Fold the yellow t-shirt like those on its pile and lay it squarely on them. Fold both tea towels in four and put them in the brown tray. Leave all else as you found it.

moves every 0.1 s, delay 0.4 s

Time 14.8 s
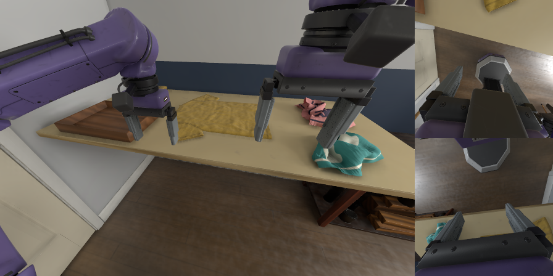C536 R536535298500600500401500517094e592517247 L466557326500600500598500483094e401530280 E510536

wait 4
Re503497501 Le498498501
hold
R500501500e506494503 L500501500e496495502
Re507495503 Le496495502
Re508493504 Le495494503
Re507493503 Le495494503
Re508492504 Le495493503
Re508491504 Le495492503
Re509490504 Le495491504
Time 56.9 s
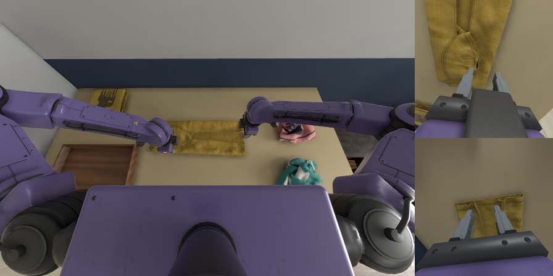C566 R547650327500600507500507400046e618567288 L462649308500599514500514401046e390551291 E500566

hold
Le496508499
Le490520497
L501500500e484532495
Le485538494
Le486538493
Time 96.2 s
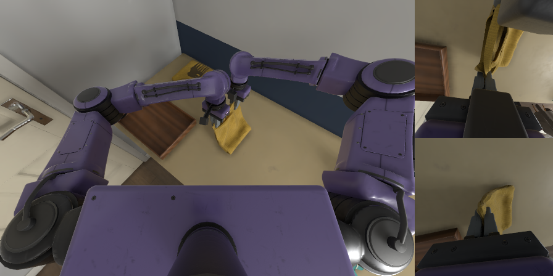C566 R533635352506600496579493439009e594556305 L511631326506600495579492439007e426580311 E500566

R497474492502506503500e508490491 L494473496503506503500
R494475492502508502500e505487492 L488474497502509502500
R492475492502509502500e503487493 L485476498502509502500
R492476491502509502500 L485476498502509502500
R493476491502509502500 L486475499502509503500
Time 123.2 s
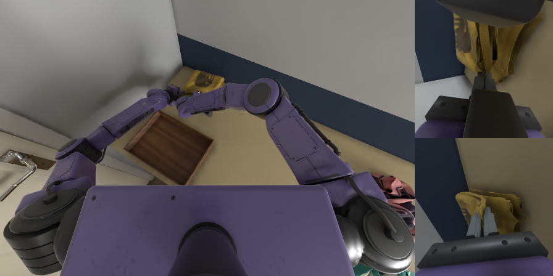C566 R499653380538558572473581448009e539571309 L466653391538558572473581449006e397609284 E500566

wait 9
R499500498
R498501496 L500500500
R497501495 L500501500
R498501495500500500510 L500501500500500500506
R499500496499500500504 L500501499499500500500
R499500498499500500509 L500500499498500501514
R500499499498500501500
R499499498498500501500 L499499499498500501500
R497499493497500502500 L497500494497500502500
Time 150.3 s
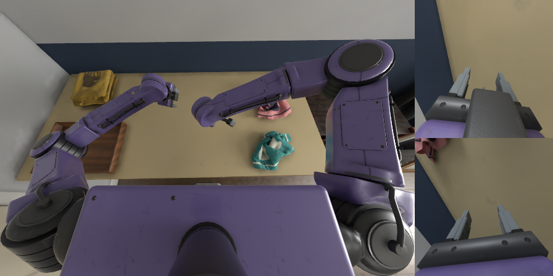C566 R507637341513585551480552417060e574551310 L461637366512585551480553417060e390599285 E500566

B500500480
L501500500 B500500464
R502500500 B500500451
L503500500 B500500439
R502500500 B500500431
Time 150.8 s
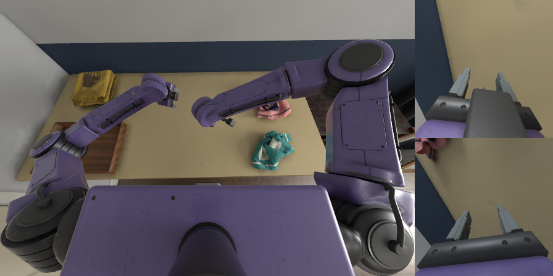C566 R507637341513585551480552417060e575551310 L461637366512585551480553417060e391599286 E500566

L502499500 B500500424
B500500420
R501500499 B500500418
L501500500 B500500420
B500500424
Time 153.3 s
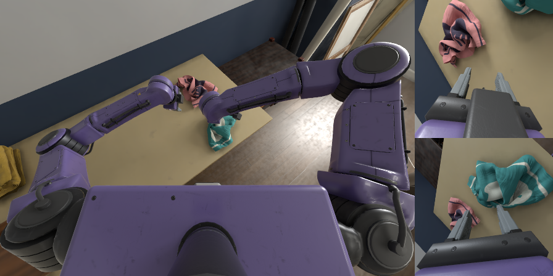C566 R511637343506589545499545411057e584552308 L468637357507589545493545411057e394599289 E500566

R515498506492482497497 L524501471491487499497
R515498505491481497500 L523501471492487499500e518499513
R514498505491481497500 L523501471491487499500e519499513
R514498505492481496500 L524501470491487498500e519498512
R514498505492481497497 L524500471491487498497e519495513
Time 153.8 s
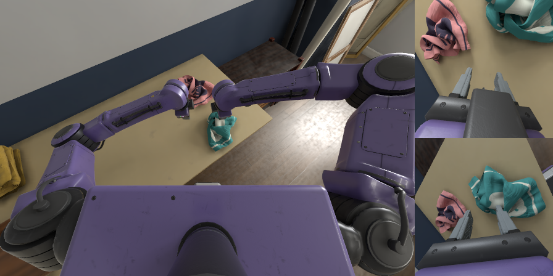C566 R517636346500593536524535409053e592554306 L477638346503594535509534407053e400600293 E500566

R515498505492481497500 L524501471491487498500e519494513
R516498506492481497500 L524500471491487499500e520494513
R516498506492481496500 L524500470491487499500e520494512
R516498506492481496496 L524500470492487499497e521494511
R515498505491482496500 L524500470492487498500e519495509
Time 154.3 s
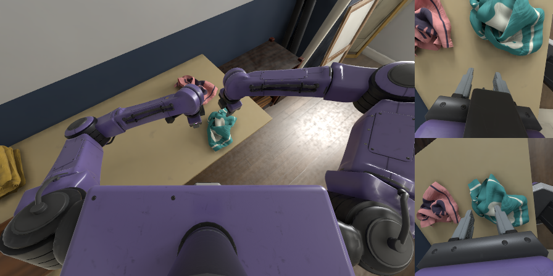C566 R523635348497597523550522416047e598557303 L487638333499597523528522407047e408599299 E500566

R515497505492482497500 L524500471491488498500e519496508
R515497505492482497500 L524500471491488498500e519496508
R515498505492482497500 L523500472492488498500e518497507
R511498503494487498500 L516500480494491499500e513499504
L508499490497495499497e506501501
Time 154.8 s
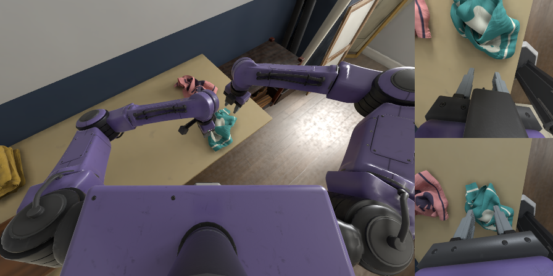C566 R530634350497599510572509432043e601559302 L498638321498599511546510412044e417596304 E500566

R501499500 L502500497499499500497e501500500
L500500499
hold
hold
hold
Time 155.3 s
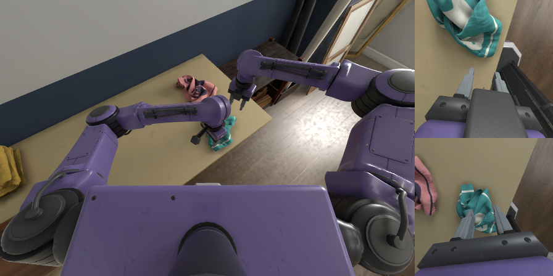C566 R535633352499600499586500449043e600560302 L506638311500600500560500420041e423595306 E500566

R501500500501497501497 L490497506503507499500
R502500499501493502500 L481494512507513499503
R503500498501491503500 L473492517510519498500e471505489
R503500497501490504500 L472492518511520498500e470508486
R503500497501490504500 L472492518510520498500e469509484
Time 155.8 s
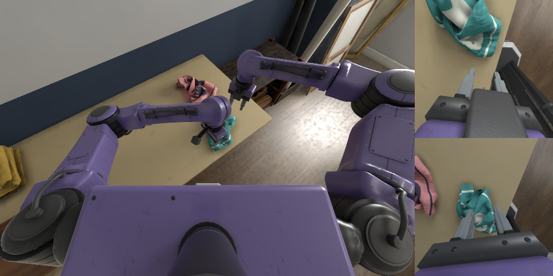C566 R535634352499600499586500449043e600560302 L506639311500600500559500419041e423595306 E500566

R503500498501489505500 L472491518510520499500e469508482
R503500498500489504500 L473491518511520499500
R503500498500490504500 L473492518511520499500
R503500498500490504500 L473492518511520499500
R503500498501490504497 L473492518510520499503e469507475
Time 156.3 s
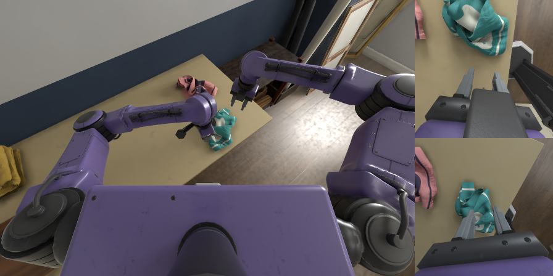C566 R537633351495600501591505460040e604562300 L497636317504599513538510408044e413597302 E500566

R503500498501490505500 L473491517510521498500e469506472
R503500497501490504500 L474491517511521498500e470504471
R504500497501490504500 L473491517511520498500e470499470
R503500497501489504500 L473491517511520499500
R503500498501489504500 L473491517511520499500
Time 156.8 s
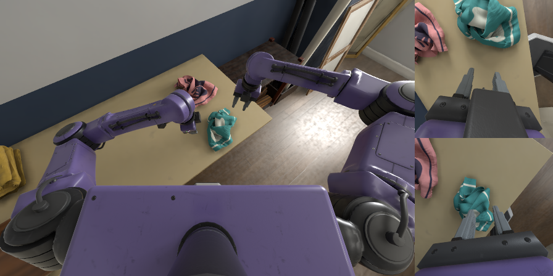C566 R538634351489599500596511474039e608564298 L485632325511596526510525404047e399600293 E500566

R503500498500490505500 L473491517511520499500e469480471
R503500498500490504500 L474491517511520498500e469473471
R504500498500490504497 L474490516511520498500e471468472
R503500497501490504500 L474490516511521498500e474470471
R503500497501490505500 L473490516511521499503e479472473
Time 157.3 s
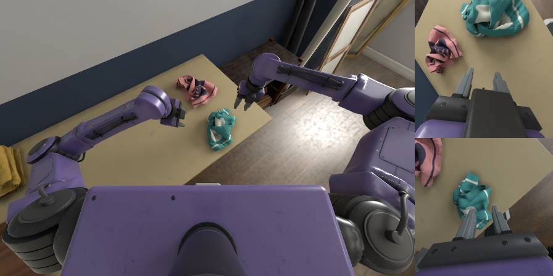C566 R539634350483598499598517490037e611566295 L473628332523591535482540410047e387599280 E500566

R503499497501490505500 L473490516511521498500e482473473
R503499497501490504500 L474490516511520498500e485473476
R504500497501490504500 L474491516511520498500
R504500497500490504500 L475491515511519499500
R503500499500493503500 L482493511508513499500
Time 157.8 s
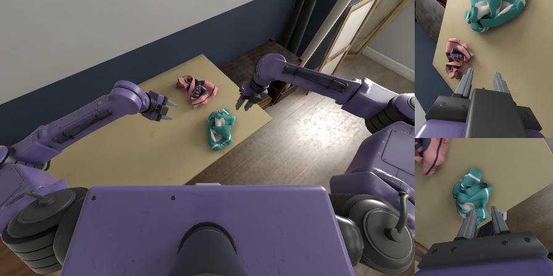C566 R541634349476597497597524506034e614568293 L461623340537583540455554429050e373585265 E500566

hold
L498499501
hold
hold
B501500500
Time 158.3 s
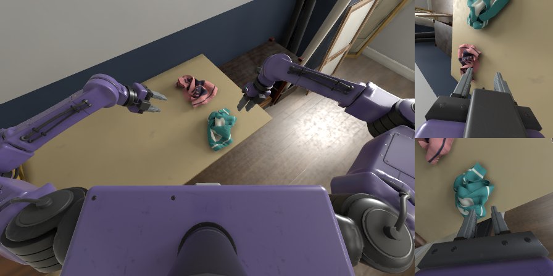C566 R542633348471596494594530520034e616570291 L451620346550577541441564451050e370578259 E500566

B509500500
B524500500
B540500500
R500503505 L500503506 B552500501
B557500501
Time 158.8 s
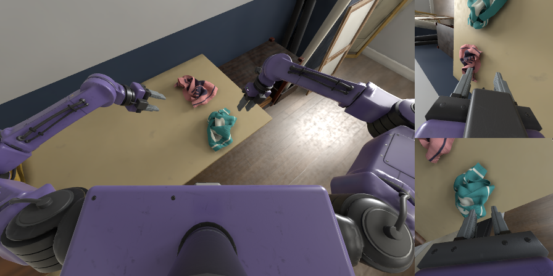C566 R542633348471596494593530520034e615570292 L450619346550576541441565452050e370578259 E500566

B555500501
B545500501
B530500501
hold
hold
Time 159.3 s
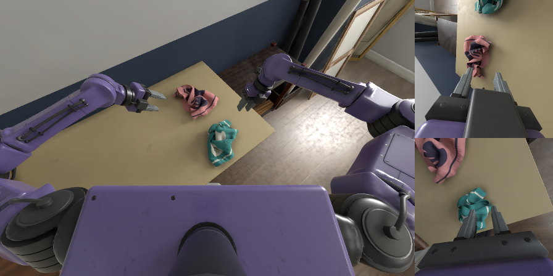C566 R542634347471596494593530520034e616569287 L450620345550577540441564452050e370578254 E500566

hold
hold
hold
hold
hold
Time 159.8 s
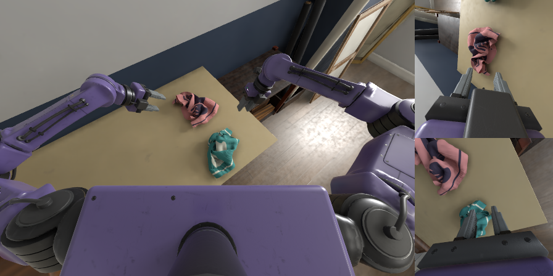C566 R542633348471596494593530520034e615570292 L450619346550576541441565452050e370578259 E500566

hold
R500500498500499501500
R497508500498495505500
R494516501495491510500
R492523501493488513500
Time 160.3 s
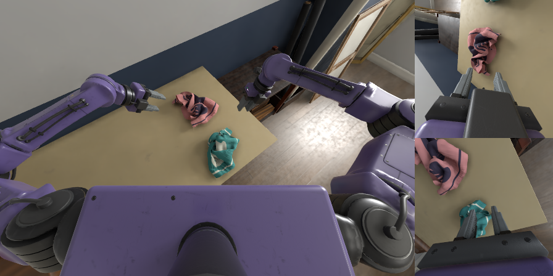C566 R542633347471596494593530520034e615569291 L450620346550576541441564452050e370578258 E500566

R492524500493486515500
R492524499493486515500
R492523499493486515500
R492523499493486515500
R492523500493486515500
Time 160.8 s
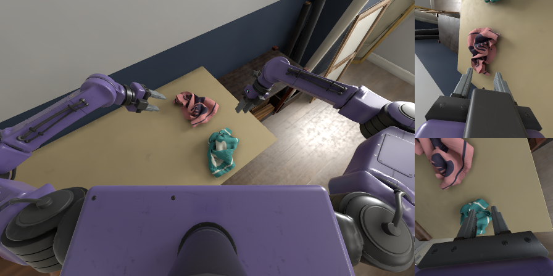C566 R540640347460590483586543528034e613575293 L450620346550576541441564452050e370578258 E500566

R492523500493486515500
R493523499493487514500
R493522499493487514500
R493521499494487513500
R495515500496491510500
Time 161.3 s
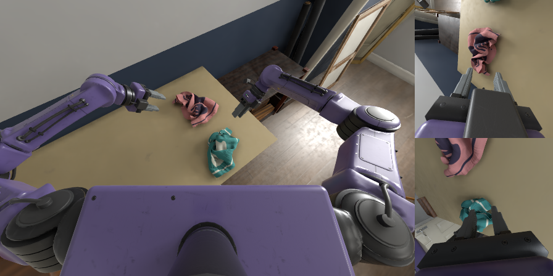C566 R536650347447577464566564539034e606584297 L450620346550576541441564452050e370578258 E500566

R497508500498495505500
R500502500
hold
hold
R498504497500501500497
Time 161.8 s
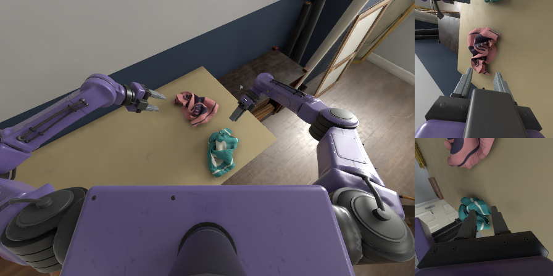C566 R534657347442564449547577542034e594592302 L450620345550576541441564452050e370578258 E500566

R496508493500501500495
R494512490
R494513490500501500500
R493513490e502509495
R493512491500501500500
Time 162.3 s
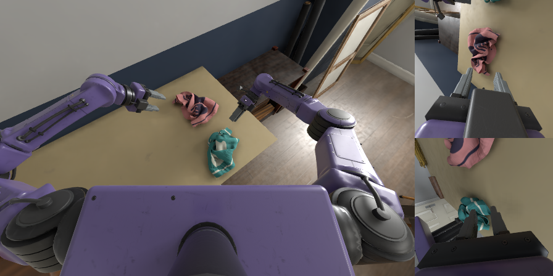C566 R534658347442564449547577542029e594592302 L450620346550576541441564452050e370578258 E500566

R492508491500501500500
R491505491500501500497
R490501491
R489500490
R489500490
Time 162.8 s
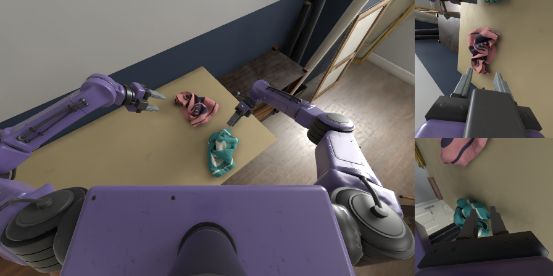C566 R530664342441563450548577542029e596596300 L450620346550576541441564452050e370578258 E500566

R489500491
R490500491
R490500492
R493500494
hold
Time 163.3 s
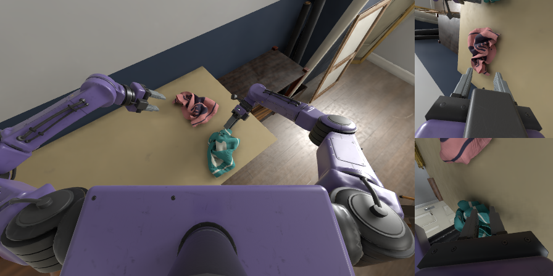C566 R526664338441564450548577541026e597596299 L450620346550576541441565452050e370578258 E500566

hold
hold
R500499498503500496507
R499498496507500492514
R498497494509500489500
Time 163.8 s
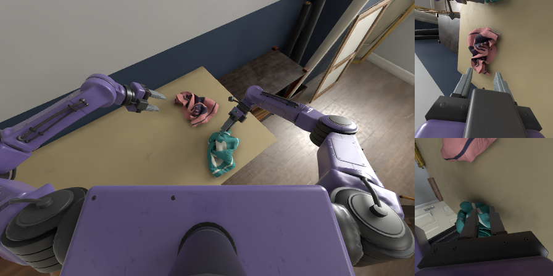C566 R523664336441564450548577541026e598596299 L450620346550576541441565452050e370578258 E500566

R498498494510500489497
R499499496510500489500
R499501498510500488500
R499503499510500488500e503491501
R499504499510500488497
R500503500510500488509
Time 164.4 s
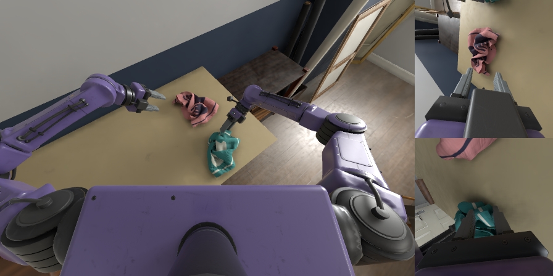C566 R523663334450575457557566549037e602591298 L450620346550576541441564452050e370578258 E500566

R500503500510500489494
R501503501507500492500
R503503501503500496492
R504502503
R504502504500500500493
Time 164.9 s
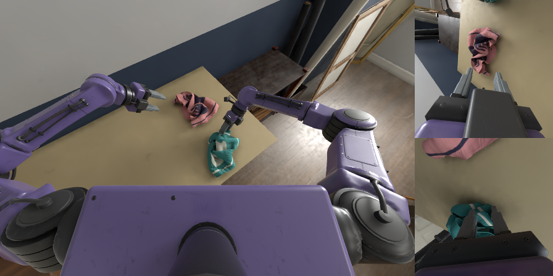C566 R522665334463587468566549557036e602588299 L450620346550576541441565452050e370578258 E500566

R504502503
R503501503500500500494
R503501502500500500494
R503501503500500500495
hold
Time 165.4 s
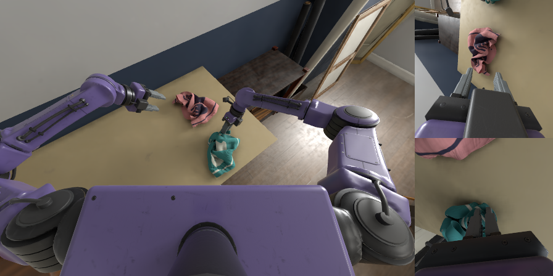C566 R523666334469591473569541559013e602586300 L450620346550576541441565452050e370578258 E500566

hold
hold
hold
hold
hold
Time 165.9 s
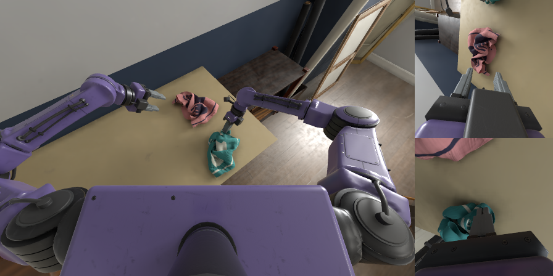C566 R525666336469591474569541559002e602586300 L450620346550576541441565452050e370578258 E500566

R498491496499501501500
R496481493498502502500
R495473490497502503500e510492495
R494472489497502504500
R495472490497502504500
R494472490497504504500
R493468488497507503500
R492465485498510503500
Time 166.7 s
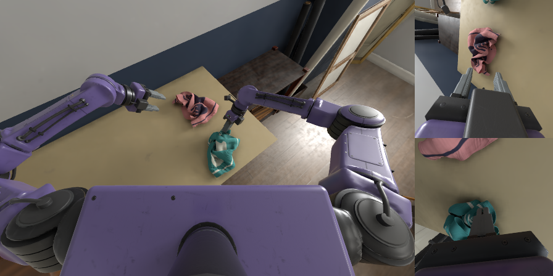C566 R524661334467590473570543557002e604584299 L450620346550576541441564452050e370578258 E500566

R491462484498512502500
R492462483498513503500e517487487
R491462484498514503500e516487487
R492464485498513503500e515489487
R494474489498509502500
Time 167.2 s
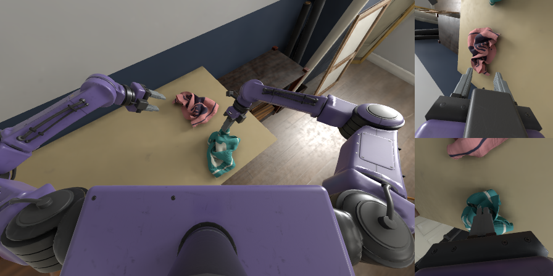C566 R521648329460587473572548550002e609580296 L450620346550576541441564452050e370578258 E500566

hold
hold
hold
hold
hold
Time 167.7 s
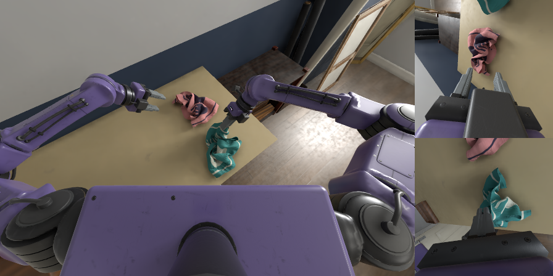C566 R517632322452585479578552535002e615573291 L450619346550576541441565452050e370578259 E500566

hold
hold
hold
R498483498500504502500
R495467496499507505500
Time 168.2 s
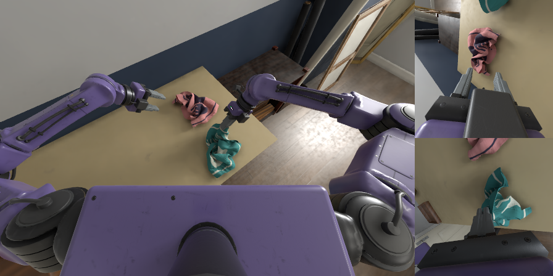C566 R517632322452585479578553534002e615573291 L450619346550576541441565452050e370578258 E500566

R493453494498510507500
R492451492497510508500
R492450493497510509500
R492450494498510509500e509491488
R492451494498510509500
R492451493498510508500
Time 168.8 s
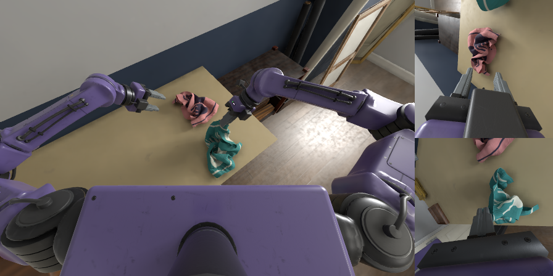C566 R516621321446582482577557527002e617570289 L450619346550576541441565452050e370578258 E500566

R492451493497510508500
R492451494497510508500
R493452497498510509500
R495453500500511509500
R497454502501512509500
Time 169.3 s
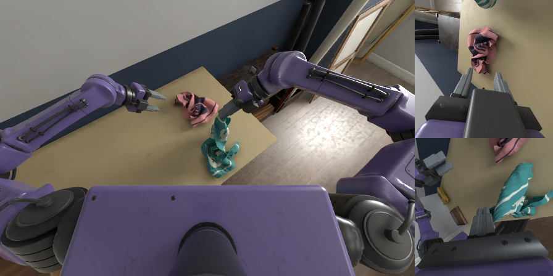C566 R512600318434574489573567514002e621566284 L450620346550576541441564452050e370578258 E500566

R498454502501512509500
R497454502501512509500e505493490
R497454503501512509500e503493492
R497454503501513508500
R498454503501513508500
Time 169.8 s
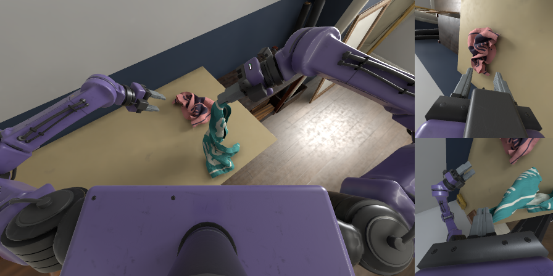C566 R510580317424565500565576502002e624560279 L450620346550576541441564452050e370578258 E500566

R498454503501513509500
R498454502501512509500
R498454503501512509500
R499456503501511508500
R499469502501508506500
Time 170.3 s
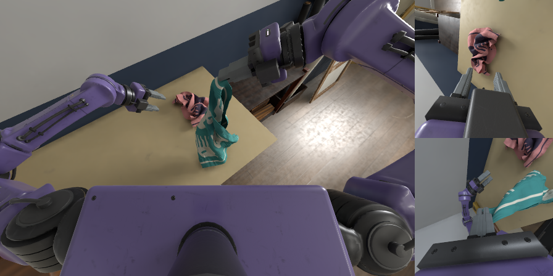C566 R509558318418554518554584491002e626555274 L450620346550576541441565452050e370578258 E500566

hold
hold
hold
hold
hold
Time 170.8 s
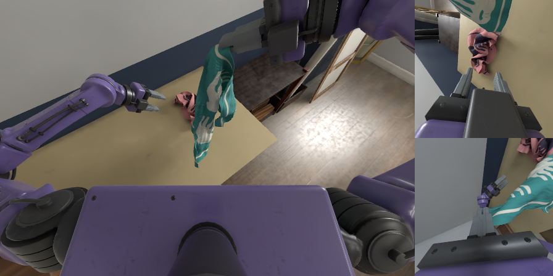C566 R508542319416546530543589485002e625550273 L450620346550576541441565452050e370578258 E500566

hold
hold
B497500500
B487500500
B471500500
